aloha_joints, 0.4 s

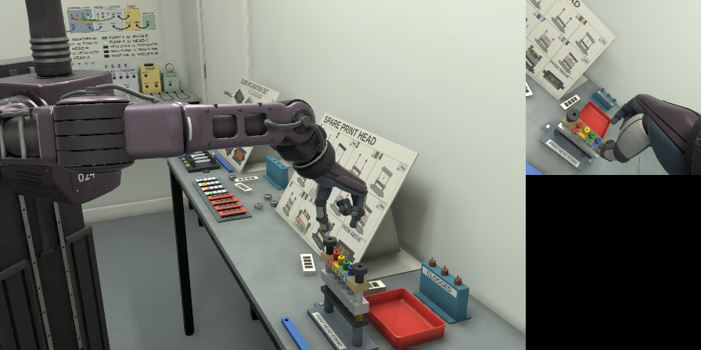R joints 100 18 -101 82 88 -49 21, 572 62 215, -1 -2 -100, 69 72 -2, 22, tips 13 15 104, 12 64 105, 5 36 62, -8 33 55, -18 33 50. Torso joints 719. Base. Camera 808 -657 559, -44 84 -33, 89 45 -3
[1.751, 0.312, -1.766, 1.429, 1.540, -0.864, 0.370, 0.28, 0.013, 0.015, 0.104, 0.012, 0.064, 0.105, 0.005, 0.036, 0.062, -0.008, 0.033, 0.055, -0.018, 0.033, 0.050, 0.719, 0.000, 0.000, 0.000]

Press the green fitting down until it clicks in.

[1.790, 0.422, -1.765, 1.598, 1.514, -0.885, 0.437, 0.28, 0.013, 0.015, 0.104, 0.012, 0.063, 0.105, 0.005, 0.036, 0.062, -0.008, 0.033, 0.056, -0.018, 0.033, 0.049, 0.719, 0.000, 0.000, 0.000]
